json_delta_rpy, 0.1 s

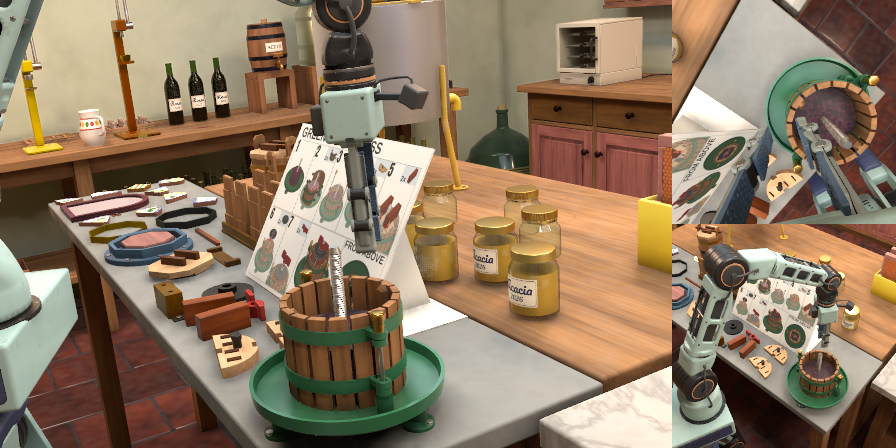R 514 46 214, 3 -1 -100, -27 -96 0, 36. Base. Camera 426 -911 493, 5 96 -27, 99 -8 -9

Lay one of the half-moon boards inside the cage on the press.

{"arm": {"position": {"x": -4.2, "y": 21.0, "z": -7.1}, "rotation": {"roll": 0.0, "pitch": 0.1, "yaw": 4.3}}}
